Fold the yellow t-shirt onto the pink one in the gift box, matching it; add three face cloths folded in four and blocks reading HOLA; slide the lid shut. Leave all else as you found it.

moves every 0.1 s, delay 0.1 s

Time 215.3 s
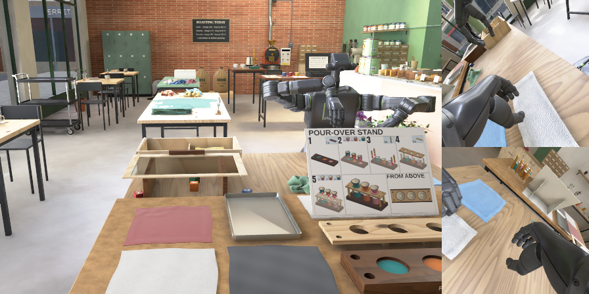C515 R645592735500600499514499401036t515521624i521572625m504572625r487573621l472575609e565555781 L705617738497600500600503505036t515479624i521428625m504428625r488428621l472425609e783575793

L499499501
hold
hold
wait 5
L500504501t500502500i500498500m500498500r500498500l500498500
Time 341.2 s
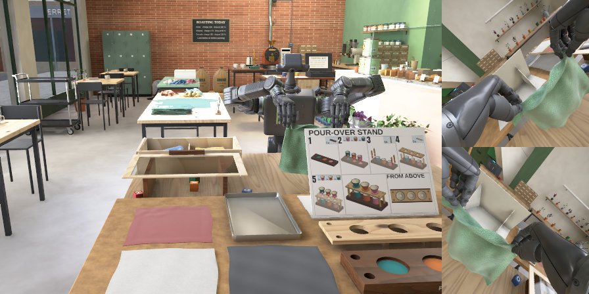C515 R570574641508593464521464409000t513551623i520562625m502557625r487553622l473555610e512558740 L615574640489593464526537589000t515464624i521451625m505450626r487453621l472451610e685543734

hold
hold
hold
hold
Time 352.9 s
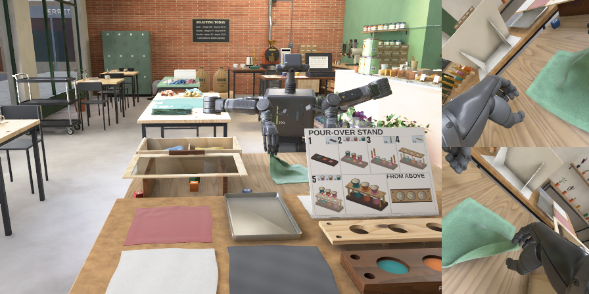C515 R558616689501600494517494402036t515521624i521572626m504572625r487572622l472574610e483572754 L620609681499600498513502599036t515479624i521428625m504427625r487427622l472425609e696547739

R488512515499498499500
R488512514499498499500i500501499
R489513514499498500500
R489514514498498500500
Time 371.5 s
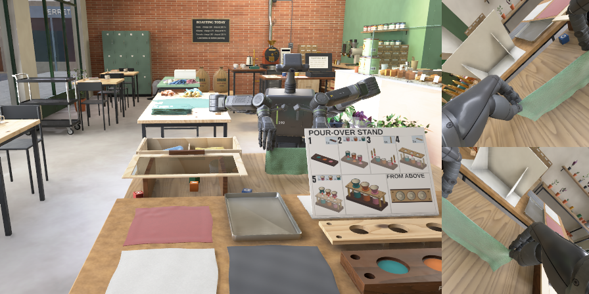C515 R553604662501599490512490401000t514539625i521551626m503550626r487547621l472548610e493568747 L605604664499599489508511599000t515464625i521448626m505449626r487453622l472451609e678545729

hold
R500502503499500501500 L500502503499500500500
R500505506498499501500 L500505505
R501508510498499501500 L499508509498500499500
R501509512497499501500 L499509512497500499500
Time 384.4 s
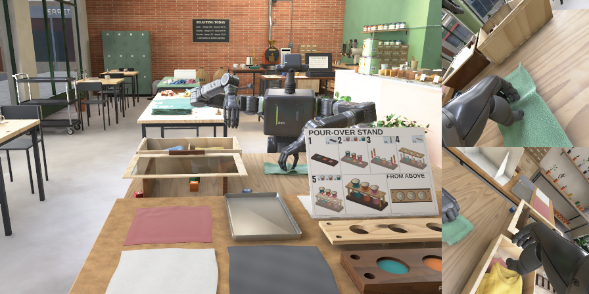C515 R514586699500600500507500400036t515521624i521572625m504572625r487573622l472575609e466565781 L579637692497600500600503503022t514474624i521439626m504436625r488438622l473435609e675574720

Lt501495500i500506500m500505500r500506500l500505500
Lt501495500i500507500m500505500r500506500l500505500
Lt501494500i500507500m500505500r500506500l500505500
Lt501493500i500508499m500505500r500506499l500505500
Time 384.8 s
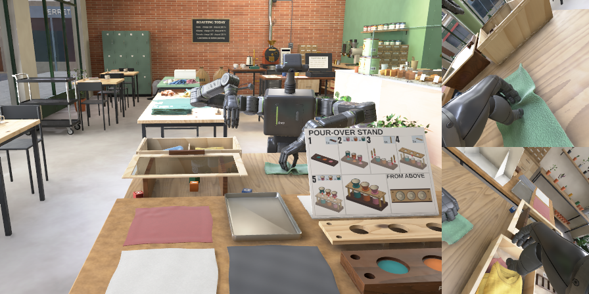C515 R514586700500600500507500400036t515521624i521572625m504572625r487573622l472575609e466565781 L579637692497600500600503503014t514472625i521444627m504442626r487445622l473441609e675574720

Lt501492499i500509498m500506499r500506499l500505500
Lt501497499i500508498m500506500r500506499l500505500
Lm500506500r500505500l500505500
Lm500505500r500504500l500505500
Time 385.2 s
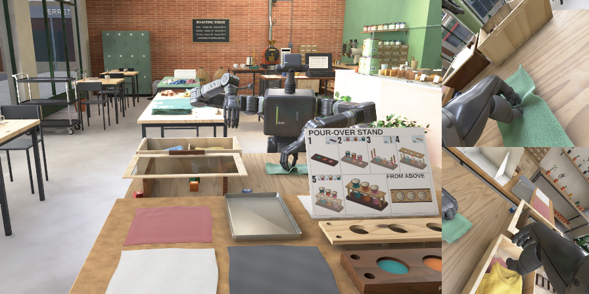C515 R514586699500600500507500400036t515521624i521572625m504572625r487573622l472575609e466565781 L579637692497600500600503503008t514471625i521450626m504447626r487451622l472447609e675574720

Lm500506500l500505500
Lt501488497i499506498m501503498
Lt503471490i498514494m501507496
Lt506458480i497522489m501510493
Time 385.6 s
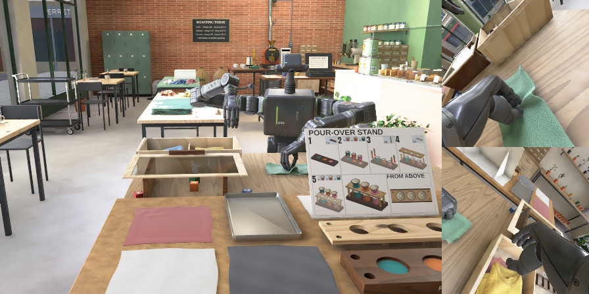C515 R514586700500600500507500400036t515521624i521572625m504572625r487573622l472575609e466565781 L579637692497600500600503503003t514469624i521451625m504450625r487453621l472451609e675574720

Lt506457477i497524487m501511493
Lt507459478m501510494
Lt506459478m503510495
hold
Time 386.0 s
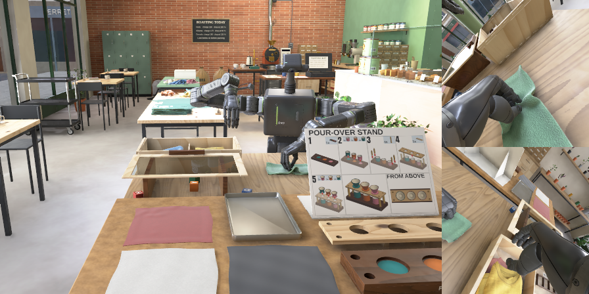C515 R514586699500600500507500400036t515521624i521572625m504572625r487573622l472575609e466565781 L579637692497600500600503503000t514464623i522451625m502452624r487453621l472451609e675574720

L502503501t506459478m501511495
Lm503511495
hold
Lm500512494
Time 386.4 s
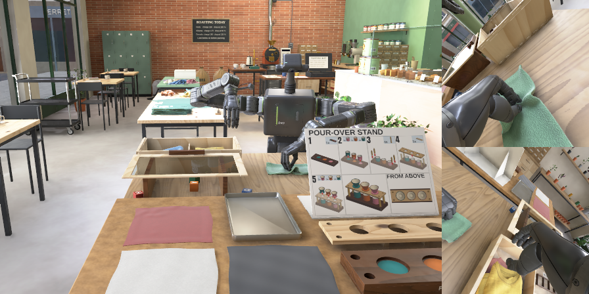C515 R514586700500600500507500400036t515521624i521572625m504572625r487573622l472575609e466565781 L579637692497600500600503503000t515464624i522450625m504452625r487453621l472451609e675574720

hold
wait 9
L501498502
R500498501 L501492502
R499497501500501500500 L501484502
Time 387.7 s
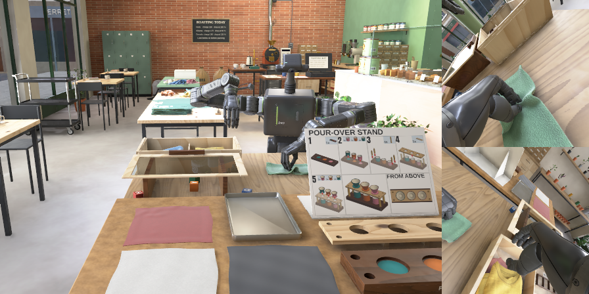C515 R514586699500600500507500400036t515521624i521572625m504572625r487573622l472575609e466565781 L579636693497600500600503503000t515463624i522450626m505452625r487453621l472451609e675574720

R498496502 L501476501500501500500
R497496502 L501471501
R496497503499500500500 L501470501e499484502
R495497502 L501470501
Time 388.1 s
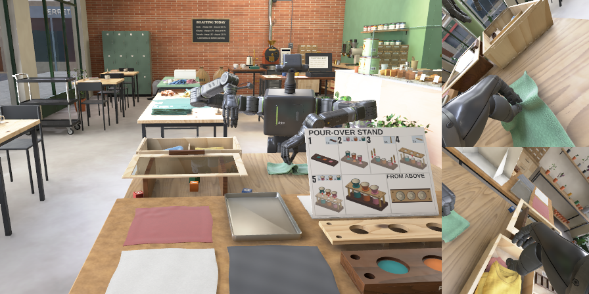C515 R512585700500600500506500400036t515521624i521572625m504572625r487573622l472575609e465565782 L579626693497600500600503502000t515463624i522450626m505452625r487453621l472451609e676570720

R495496503 L501470501
R494496503 L501470501
R493496503 L501470500
R492496503 L501470501
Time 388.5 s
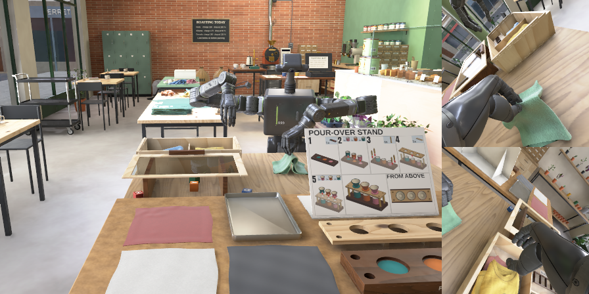C515 R510584701500600500506500400036t515521624i521572625m504572625r487573622l472575609e465565784 L579615693497600500600503502000t515463624i522450626m505452625r487453621l472451609e676564721

R491496504 L500470501e497484503
R491495505 L500470501e497485503
R490495506 L501469500
R489495506 L501470501
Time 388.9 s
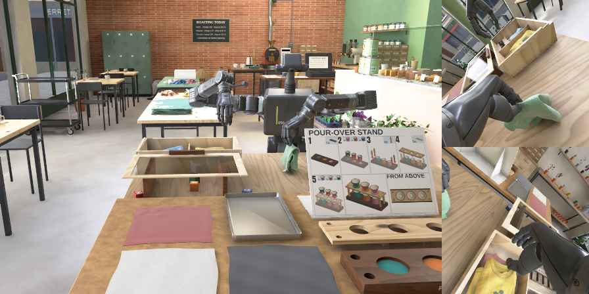C515 R505583702500600500506500400036t515521624i521572625m504572625r487573622l472575609e464565787 L579602693497600500600503502000t515463624i522450626m505452625r487453621l472451609e675559723

R488496506 L501470500500499499500
R487495506 L501470501
R486495507 L501470500
R485495508500499500500 L501470500e495486504
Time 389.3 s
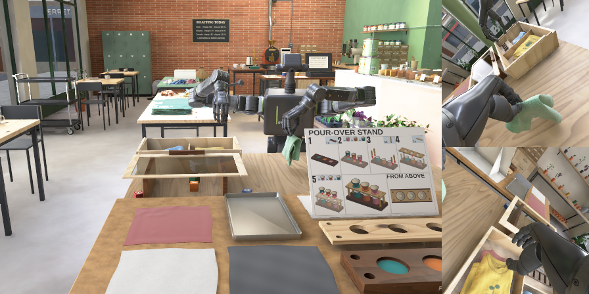C515 R500582704500600500506500400036t515521624i521572625m504572625r487573622l472575609e462566790 L579592693498600500600502503000t515463624i522450626m505451625r487453621l472451609e673554724

R485495508 L501470500
R484494509 L501470501
R483494509 L501470501500499501500
R484495508 L501472500
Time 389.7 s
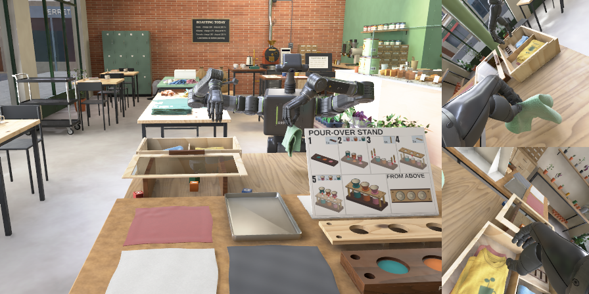C515 R492580707500600500507500400036t515521624i521572625m504572625r487573622l472575609e461568794 L579579692497600500600503504000t515463624i522450626m505451625r487453621l472451609e671549725

R486495507 L502477500
R490496506500499500500 L501482500
R492497505 L501486500e496492503
R496498503
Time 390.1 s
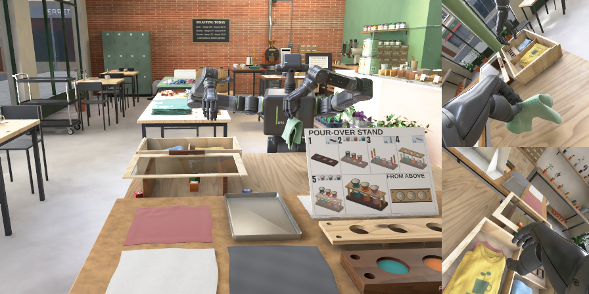C515 R488579709500600500508500400036t515521624i521572625m504572625r487573622l472575609e460569797 L579573692497600500600503504000t515463624i522450626m505451625r487453621l472451609e670546726

hold
hold
L502499501
hold
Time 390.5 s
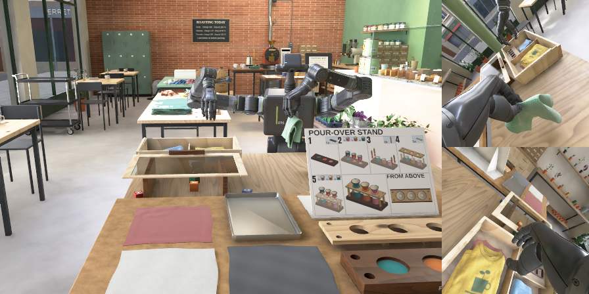C515 R488579709500600500508500400036t515521624i521572625m504572625r487573622l472575609e460569797 L579573692497600500600503504000t515463624i522450626m505451625r487453621l472451609e670546726

hold
hold
R502498501
hold
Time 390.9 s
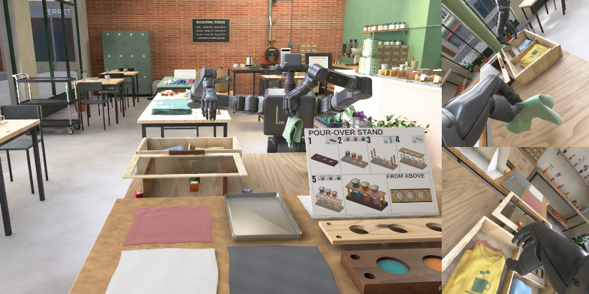C515 R488579709500600500508500400036t515521624i521572625m504572625r487573622l472575609e460569797 L579573692497600500600503504000t515463624i522450626m505451625r487453621l472451609e670545726

R502498501
hold
hold
hold
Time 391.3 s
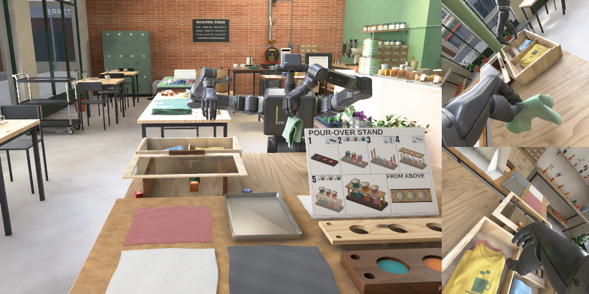C515 R488579709500600500508500400036t515521624i521572625m504572625r487573622l472575609e460569797 L579573692497600500600503504000t515463624i522450626m505451625r487453621l472451609e670546726

hold
hold
hold
hold
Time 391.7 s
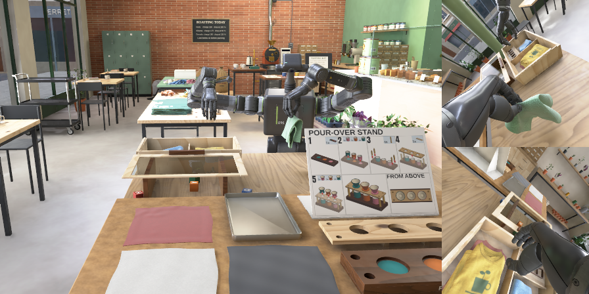C515 R488579709500600500508500400036t515521624i521572625m504572625r487573622l472575609e460569797 L579573692497600500600503504000t515463624i522450626m505451625r487453621l472451609e670546726

hold
hold
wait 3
L501495501
L501491501
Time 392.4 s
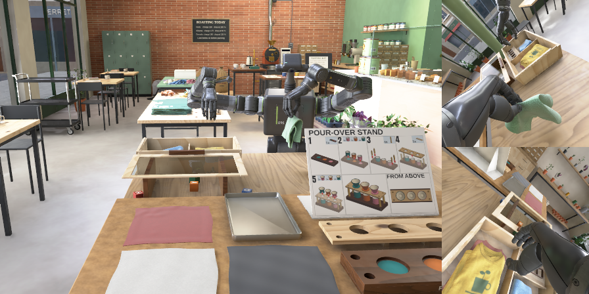C515 R488579709500600500508500400036t515521624i521572625m504572625r487573622l472575609e460569797 L579572692497600500600503504000t515463624i522450626m505451625r487453621l472451609e670545726

L501487500
L502487500
L502488501500499500500
L502490501
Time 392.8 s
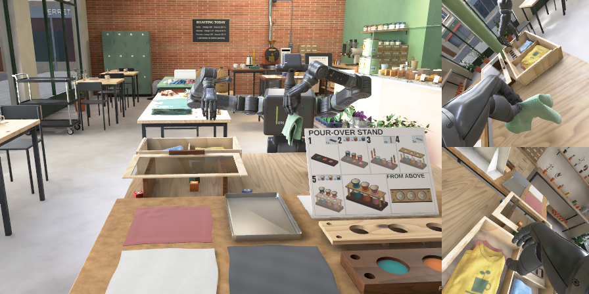C515 R488579709500600500508500400036t515521624i521572625m504572625r487573622l472575609e460569797 L579568692497600500600503504000t515463624i522450626m505451625r487453621l472451609e668544727

L501493501
L501496501
hold
hold
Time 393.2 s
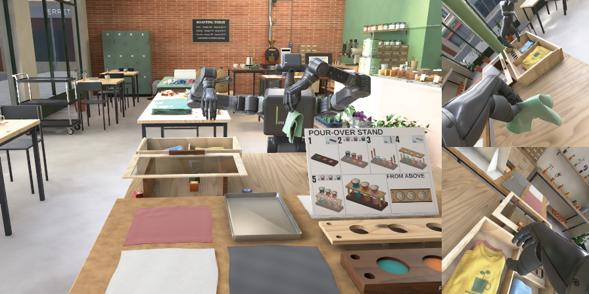C515 R488579709500600500508500400036t515521624i521572625m504572625r487573622l472575609e460569797 L579566692497600500600503505000t515463624i522450626m505451625r487453621l472451609e668543727

hold
hold
hold
hold
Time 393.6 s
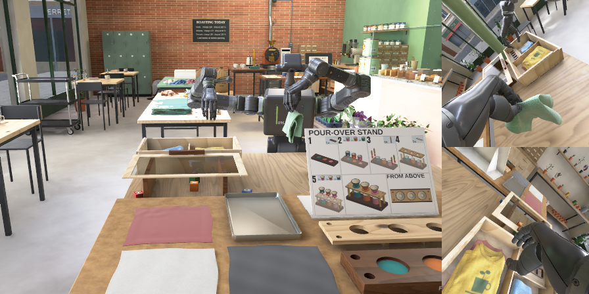C515 R488579709500600500508500400036t515521624i521572625m504572625r487573622l472575609e460569797 L579566692497600500600503505000t515463624i522450626m505451625r487453621l472451609e668543727

hold
hold
B500498500
B499494500
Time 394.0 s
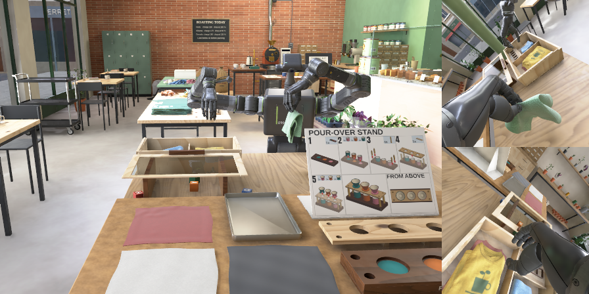C515 R488579709500600500508500400036t515521624i521572625m504572625r487573622l472575609e460569797 L579566692497600500600503505000t515463624i522450626m505451625r487453621l472451609e668543727

B499489500
B498482500
B498476500
B497470500
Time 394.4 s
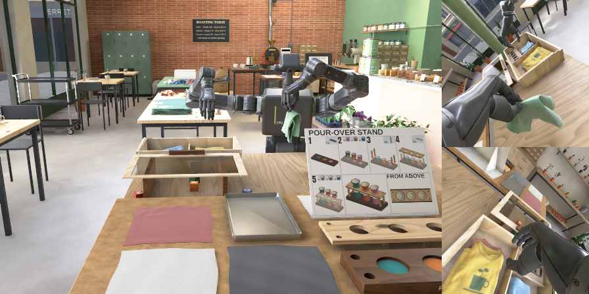C515 R483578711500600500508500400036t515521624i521572625m504572625r487573622l472575609e453569799 L574566693497600500600503505000t515463624i522450626m505451625r487453621l472451609e661543729

B496464500
B495458500
B495454501
B495450500
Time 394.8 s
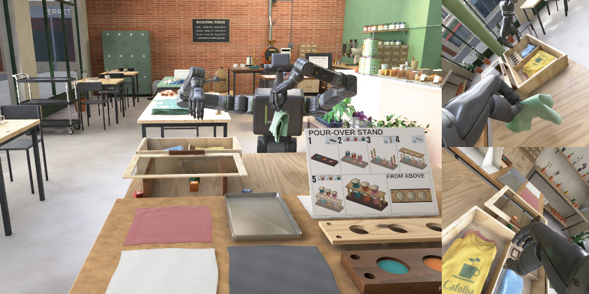C515 R468579714500600500508500400036t515521624i521572625m504572625r487573622l472575609e437569803 L559566697497600500600503505000t515463624i522450626m505451625r487453621l472451609e645543733

B495446500
B494442500
B493438501
B493435501
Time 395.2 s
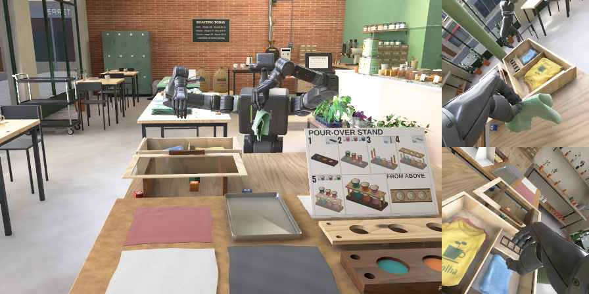C515 R446579720500600500508500400036t515521624i521572625m504572625r487573622l472575609e415569808 L537566702497600500600503505000t515463624i522450626m505451625r487453621l472451609e622543739

B493433500
B493432500
B493431500
B493431500
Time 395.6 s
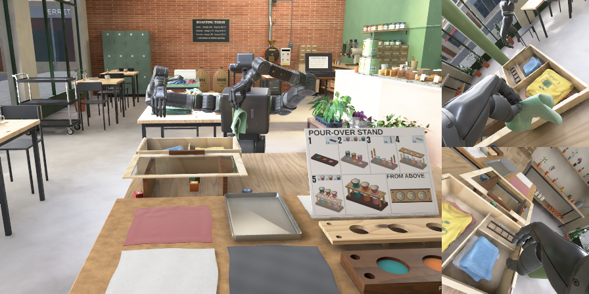C515 R418579727500600500508500400036t515521624i521572625m504572625r487573622l472575609e387569815 L509566709497600500600503505000t515463624i522450626m505451625r487453621l472451609e595543745

B493430500
B493431501
B493432501
B493434500
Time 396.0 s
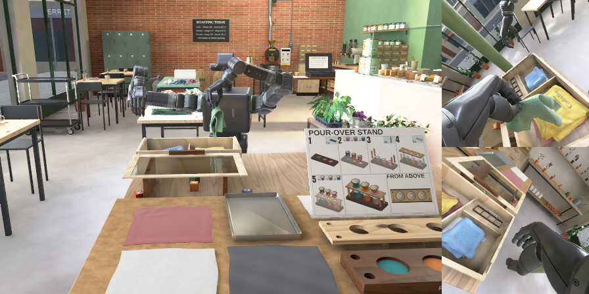C515 R391579733500600500508500400036t515521624i521572625m504572625r487573622l472575609e360569821 L482566716498600500600502505000t515463624i522450626m505451625r487453621l472451609e568543752

B493436500
B494440500
B494443500
B494448500
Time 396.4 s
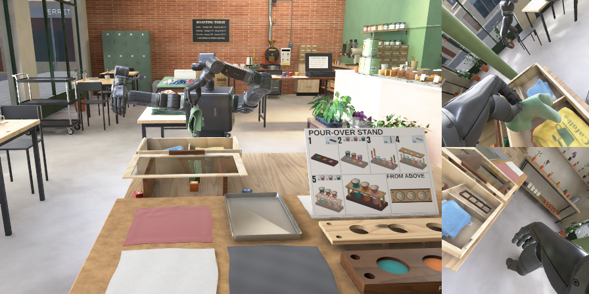C515 R362579740500600500508500400036t515521624i521572625m504572625r487573622l472575609e335568828 L454566723498600500600502505000t515463624i522450626m505451625r487453621l472451609e543543759

B495452500
B496457501
B496462500
B496467500
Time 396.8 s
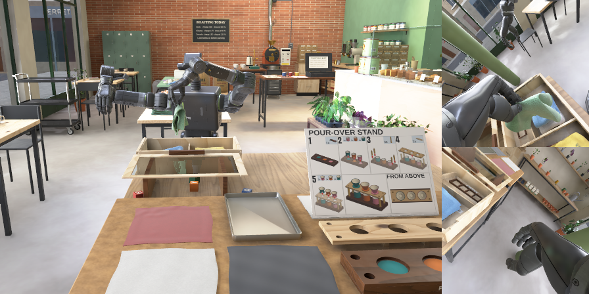C515 R345579745500600500508500400036t515521624i521572625m504572625r487573622l472575609e317568832 L436566727498600500600502505000t515463624i522450626m505451625r487453621l472451609e525543763

B497472500
B498478501
B499485500
B499492500
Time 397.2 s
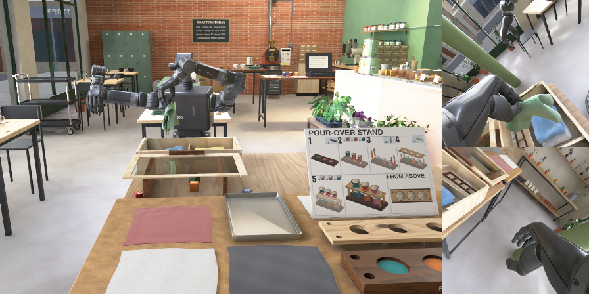C515 R335579747500600500508500400036t515521624i521572625m504572625r487573622l472575609e308568834 L426566730498600500600502505000t515463624i522450626m505451625r487453621l472451609e516543765

hold
hold
hold
hold
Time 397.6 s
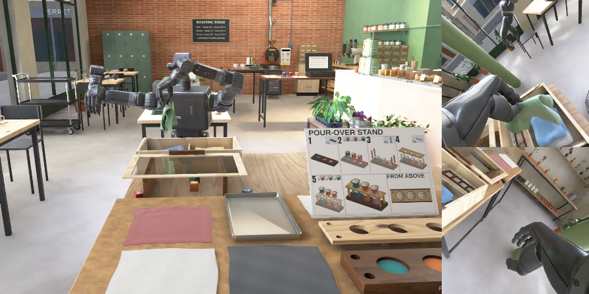C515 R336578747500600500508500400036t515521624i521572625m504572625r487573622l472575609e307568834 L427566730497600500600503505000t515463624i522450626m505451625r487453621l472451609e515543766

hold
hold
R502498501
hold
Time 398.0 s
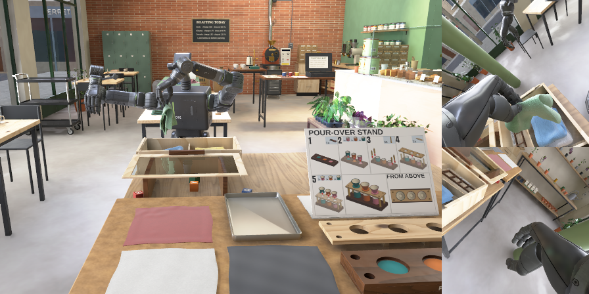C515 R335579747500600500508500400036t515521624i521572625m504572625r487573622l472575609e307569834 L426566730498600500600502505000t515463624i522450626m505451625r487453621l472451609e515543766

hold
L502499501
hold
hold
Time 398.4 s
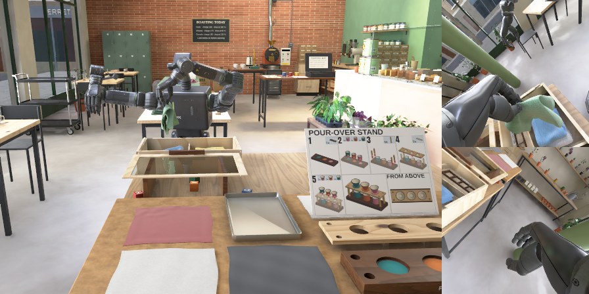C515 R335579747500600500508500400036t515521624i521572625m504572625r487573622l472575609e307568834 L426566730497600500600503505000t515463624i522450626m505451625r487453621l472451609e515543766

hold
hold
hold
hold
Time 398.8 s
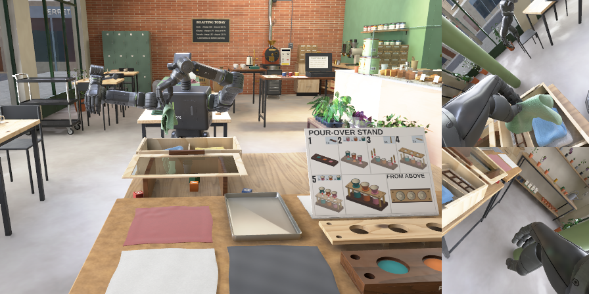C515 R335579747500600500508500400036t515521624i521572625m504572625r487573622l472575609e307568834 L426566730497600500600503505000t515463624i522450626m505451625r487453621l472451609e515543766

hold
hold
hold
hold
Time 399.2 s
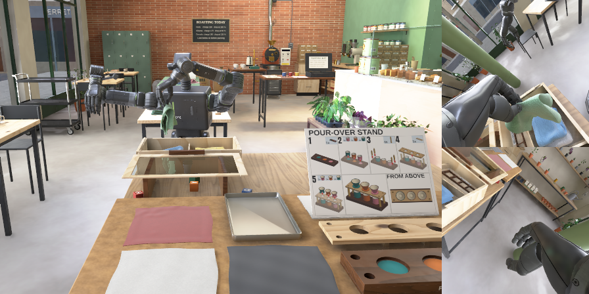C515 R335579747500600500508500400036t515521624i521572625m504572625r487573622l472575609e307568834 L426566730497600500600503505000t515463624i522450626m505451625r487453621l472451609e515543766

hold
hold
hold
hold
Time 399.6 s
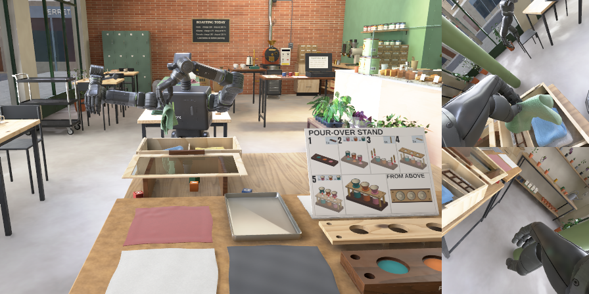C515 R335579747500600500508500400036t515521624i521572625m504572625r487573622l472575609e307568834 L426566730497600500600503505000t515463624i522450626m505451625r487453621l472451609e515543766

hold
hold
hold
hold
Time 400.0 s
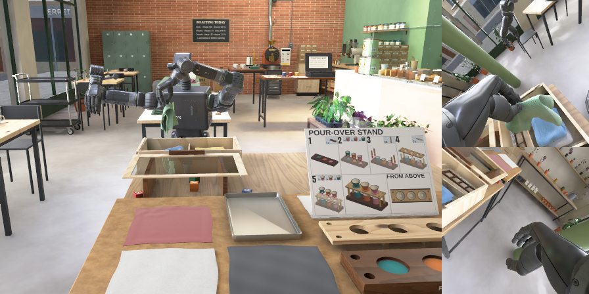C515 R335579747500600500508500400036t515521624i521572625m504572625r487573622l472575609e307568834 L426566730497600500600503505000t515463624i522450626m505451625r487453621l472451609e515543766

hold
hold
hold
hold
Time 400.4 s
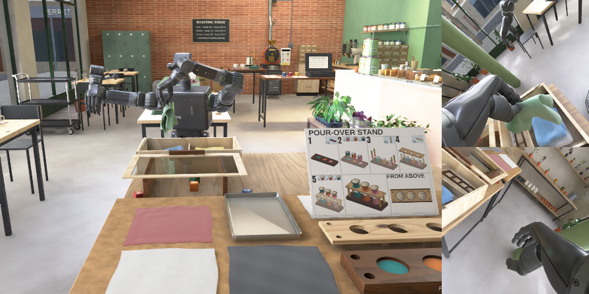C515 R335579747500600500508500400036t515521624i521572625m504572625r487573622l472575609e307568834 L426566730497600500600503505000t515463624i522450626m505451625r487453621l472451609e515543766

hold
hold
hold
hold
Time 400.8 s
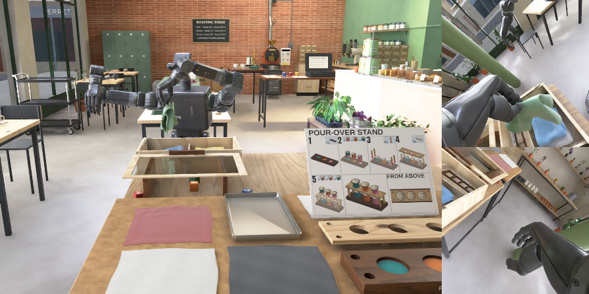C515 R335579747500600500508500400036t515521624i521572625m504572625r487573622l472575609e307568834 L426566730497600500600503505000t515463624i522450626m505451625r487453621l472451609e515543766

hold
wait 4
L496499500
L490499499
L483499497
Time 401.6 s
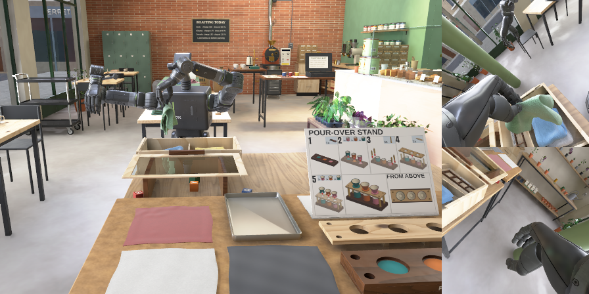C515 R335579747500600500508500400036t515521624i521572625m504572625r487573622l472575609e307568834 L424566729497600500600503505000t515463624i522450626m505451625r487453621l472451609e513543765

L479499496
L475499495
L474499496
L474499496
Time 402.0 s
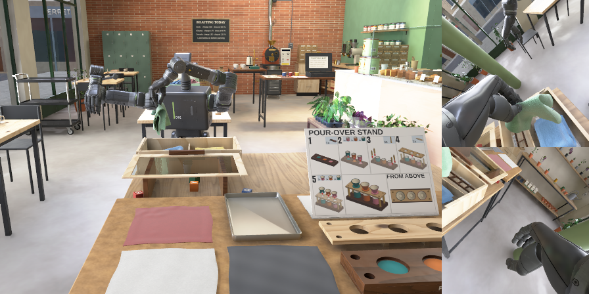C515 R335579747500600500508500400036t515521624i521572625m504572625r487573622l472575609e307568834 L415566727498600500600502505000t515463624i522450626m505451625r487453621l472451609e503543764

L475499496500499500500e471499500
L476500496e472498502
L477500496
L478500497
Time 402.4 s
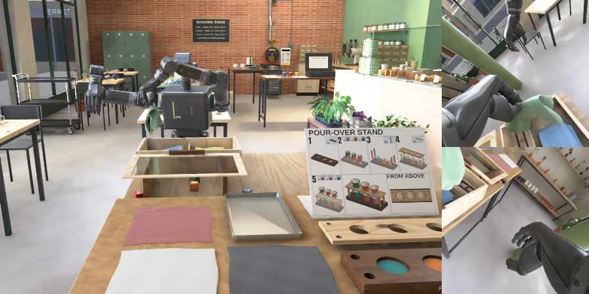C515 R335579747500600500508500400036t515521624i521572625m504572625r487573622l472575609e307568834 L405567725498600500600502506000t515463624i522450626m505451625r487453621l472451609e492543764

L479500497
L479500498
L480500498
L481500498
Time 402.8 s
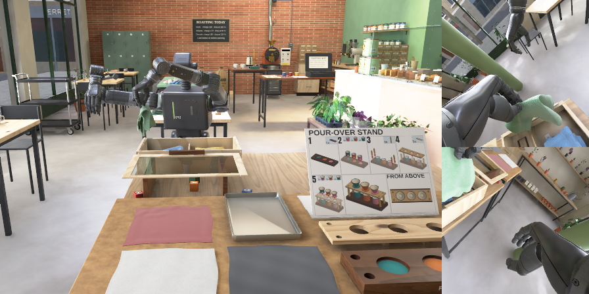C515 R335579747500600500508500400036t515521624i521572625m504572625r487573622l472575609e307568834 L396567724498600500600502506000t515463624i522450626m505451625r487453621l472451609e482544764

L482501499
L481505499
L481510499499500500500
L481515499499500499500
